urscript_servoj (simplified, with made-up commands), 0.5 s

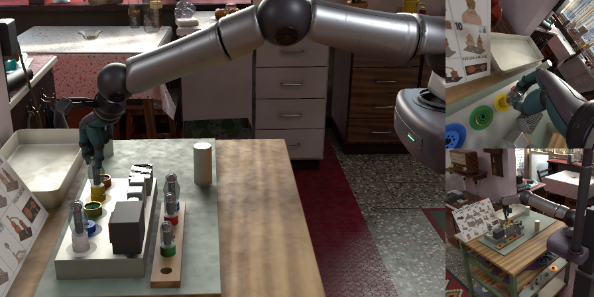R joints -9 78 -30 40 -6 45 68, 794 -95 156, 2 -1 -100, 55 -84 2, 17, tips 15 30 124, 24 62 126, 6 63 125, -10 43 56, -22 42 51. Torso joints 805. Base. Camera 510 1150 703, 0 -92 -39, -100 0 -1
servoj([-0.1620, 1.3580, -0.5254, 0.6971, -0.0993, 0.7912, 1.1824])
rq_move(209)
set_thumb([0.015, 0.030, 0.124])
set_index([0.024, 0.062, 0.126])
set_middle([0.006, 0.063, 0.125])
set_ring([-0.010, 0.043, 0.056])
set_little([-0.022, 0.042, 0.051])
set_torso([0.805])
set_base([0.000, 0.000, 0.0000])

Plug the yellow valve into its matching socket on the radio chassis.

servoj([-0.1569, 1.3714, -0.5212, 0.6852, -0.0964, 0.7996, 1.1805])
rq_move(249)
set_thumb([0.019, 0.062, 0.111])
set_index([0.021, 0.046, 0.119])
set_middle([0.006, 0.049, 0.118])
set_ring([-0.010, 0.043, 0.055])
set_little([-0.021, 0.041, 0.052])
set_torso([0.804])
set_base([0.000, 0.000, -0.0001])
